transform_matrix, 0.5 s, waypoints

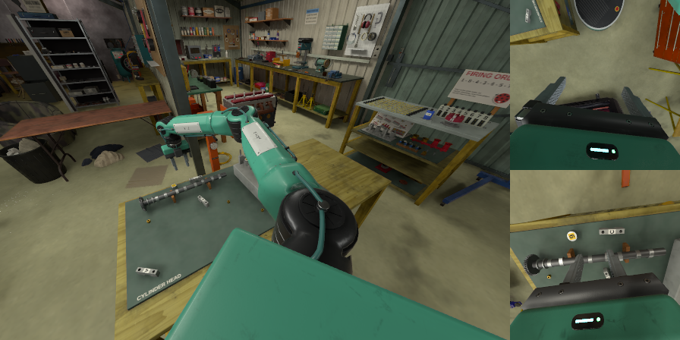R 704 -546 153, 0 0 -100, -51 -86 0, 46. L 378 297 573, -1 0 -100, -57 82 0, 110. Base. Head -66 38. Camera 91 -79 664, 32 -71 -62, -91 -41 0
right matrix: 0.860 -0.510 0.001 0.704 -0.510 -0.860 0.001 -0.546 0.001 -0.001 -1.000 0.153; gripper: 0.046
left matrix: -0.825 -0.566 -0.007 0.378 -0.566 0.825 0.001 0.297 0.005 0.005 -1.000 0.573; gripper: 0.110
base: 0.000 0.000 0.000
head: -1.144 0.668

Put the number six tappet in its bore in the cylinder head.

right matrix: 0.862 -0.507 -0.001 0.754 -0.507 -0.862 -0.004 -0.499 0.001 0.003 -1.000 0.078
left matrix: -0.825 -0.566 -0.007 0.377 -0.566 0.825 0.001 0.296 0.005 0.005 -1.000 0.574
head: -1.142 0.668
